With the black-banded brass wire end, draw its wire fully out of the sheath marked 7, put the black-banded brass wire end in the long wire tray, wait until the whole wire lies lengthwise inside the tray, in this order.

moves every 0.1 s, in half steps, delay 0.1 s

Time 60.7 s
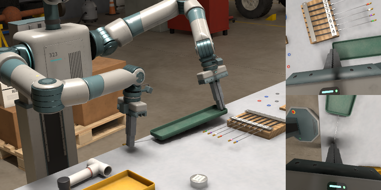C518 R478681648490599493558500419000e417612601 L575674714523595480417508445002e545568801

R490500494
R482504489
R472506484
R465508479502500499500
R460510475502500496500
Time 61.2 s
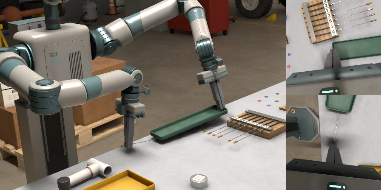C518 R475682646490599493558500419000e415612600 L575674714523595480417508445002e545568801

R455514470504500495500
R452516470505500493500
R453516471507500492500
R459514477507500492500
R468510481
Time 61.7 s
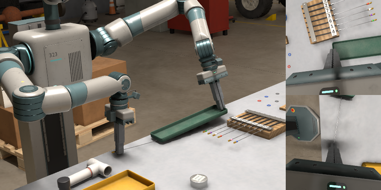C518 R467685640495600496558500419000e404615593 L575674714523595480417509445002e545568800

R480504489502500496500
hold
R495500499
hold
hold
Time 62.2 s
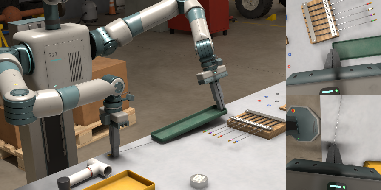C518 R464686639497600498558500419000e397616591 L575674714523595480417509445002e545568800

hold
hold
R497500499
hold
hold
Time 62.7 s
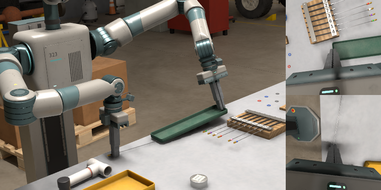C518 R464686638497600498558500419000e397616591 L575674714523595480417509445002e545568800

hold
R496498500
hold
hold
hold
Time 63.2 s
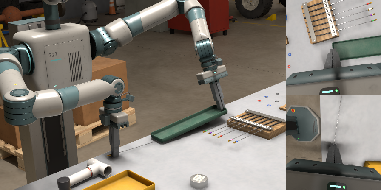C518 R464686638497600498558500419000e397616591 L575674714523595480417509445002e545568800

hold
hold
hold
hold
R497498499500500500515
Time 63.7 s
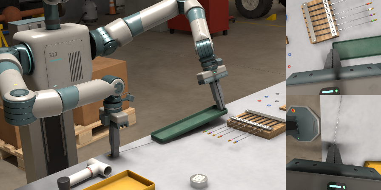C518 R464686638497600498558500419000e397616591 L575674714523595480417509445002e545568800

hold
hold
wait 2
R496490500
R492476498501500497500
R486464492505500493500
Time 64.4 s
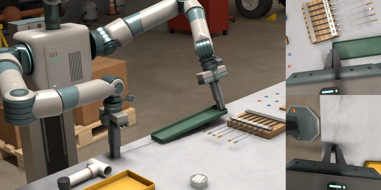C518 R464686638496600498558500419015e397616591 L575674714523595480417509445002e545568800

R478458485510500485504
R469460479517500477500
R464466477521500469504
R463476475525500467500
R466482478523500468500
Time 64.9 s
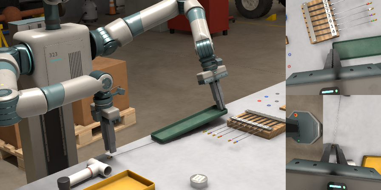C518 R460679635508600505558500419021e383615586 L575674714523595480417509445002e545568800

R475492484518500476500
R486502492513500483500
R492508498508500491500 L498498501
hold
hold
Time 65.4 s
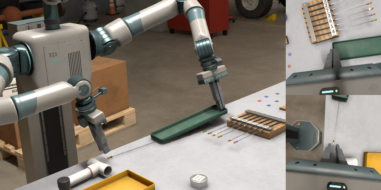C518 R456678632523596517558500419021e364620584 L575674714523595480417509445002e545568800

hold
R506504506
R514512513
R519524517499500498500
R520532519
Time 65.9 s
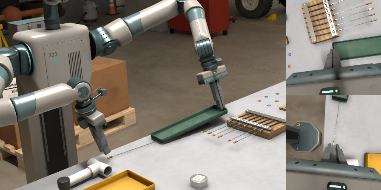C518 R456679633524595518558500419021e364621584 L575674714523595480417509445003e545568800

R515536514
R510532510e516514504
hold
R502510503
R498502501
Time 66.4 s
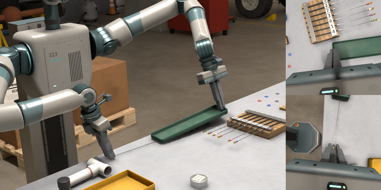C518 R460686636525595517558500419021e368624585 L575674714523595480417509445003e545568800

hold
R498500501500500500479
hold
hold
hold
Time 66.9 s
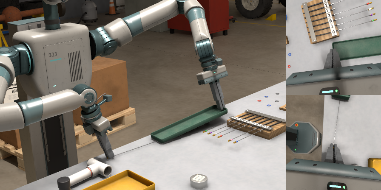C518 R460686636525595517558500419005e368624585 L575674714523595480417509445003e545568800

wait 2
R487494494498500501500
R475486489498500504500
R457476478496500505500
R446466474495500507500
R434460466493500508500
R431458464494500510500
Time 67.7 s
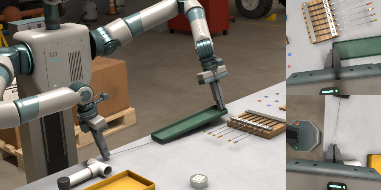C518 R455683633522596515558500418005e364621584 L575674714523595480417509445003e545568800

R430458462494500510500
R431460464494500510500
R441466470493500508500
R454474476495500507500
R470484485
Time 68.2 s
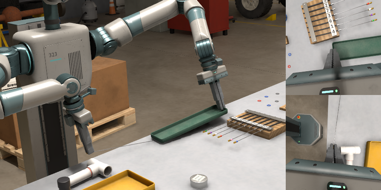C518 R442675626517598511558500418005e353615583 L575674714523595480417509445002e545568800

R484492493
hold
hold
hold
L497504502498500504500
L499512503496500505500
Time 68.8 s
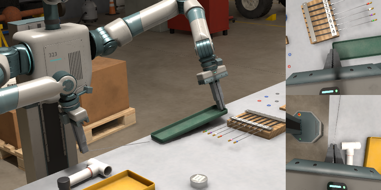C518 R438673624514598510558500418005e351613583 L575674714523595480417509445002e545568800

L501522506495498507500
L501530506495498507500
L501532509493498508500
R498498501 L501532509493498508500
R503490505504500495500 L501528506493498508500
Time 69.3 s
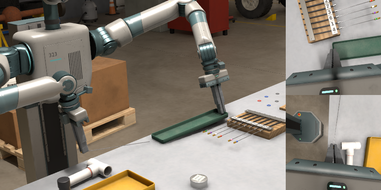C518 R438673624514598510558500418005e351613583 L575680715519596478417504444002e546572801

R510482510506500490500 L500524504495500507516
R532472523512500484500
R554468538514500480500e518502499
R581472557513500483500e561502497 L497500502
R604482572 L497496502500500500517
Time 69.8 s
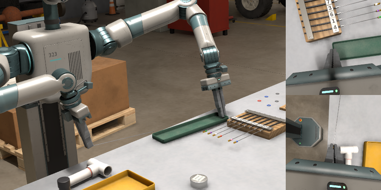C518 R444669628522596516558500418005e351613583 L576684715516596475417499444014e546575803

R618490580503502494500 L498486504
R625494585 L497470506500500500506
R623496586 L495448512
R622496587 L496426516500500500513
R622496587e649498541 L503412529
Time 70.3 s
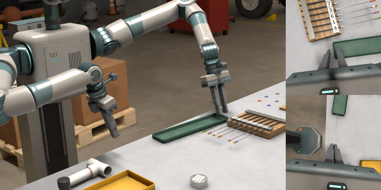C518 R468668644525595518557500418005e378614585 L576679716516596475417499444038e545575805

R623496586 L511404542500500500515
R625498585501502497500 L518404554
R625498585 L524404562500500500512
R622498584 L524410562
R618502580500500496500 L524418558500500500505e477528552
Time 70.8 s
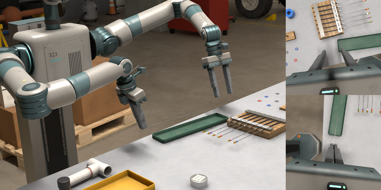C518 R494668660525595518557501418005e407613595 L579661726516595475417499444065e539576819

R600522569 L517434546e485522534
R579544553 L513450534e491518521
R550554534501502497500 L505470520e497506506
R525550516
R507534505
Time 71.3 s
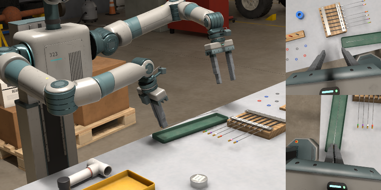C518 R512674672526595518556500417005e426616608 L583650733516595474417499444070e536581827

R498518501
hold
hold
hold
hold
R496506498
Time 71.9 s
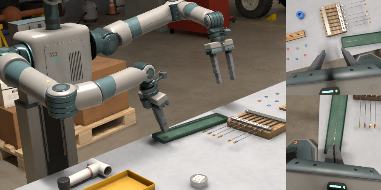C518 R512678673527595518556500417005e427619609 L583650733516595475417499444070e536581828

R495514499
R494522497498498501500
R494524497
R496522498498500504500
R497520499
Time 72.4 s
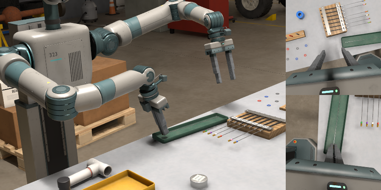C518 R512681672526595518557500418005e426621609 L583650733516595475417499444070e536581827

R497516499
R496514500498500501500
hold
hold
hold
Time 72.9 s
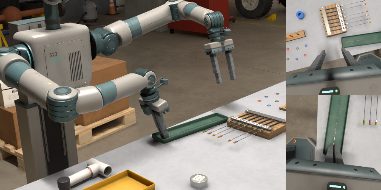C518 R512684672525595517556500417005e427623609 L583650733516595475417499444070e536581827

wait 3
R498496501
hold
hold
R497498499500500500508
R497498499500500500514
R497498499500500500511
hold
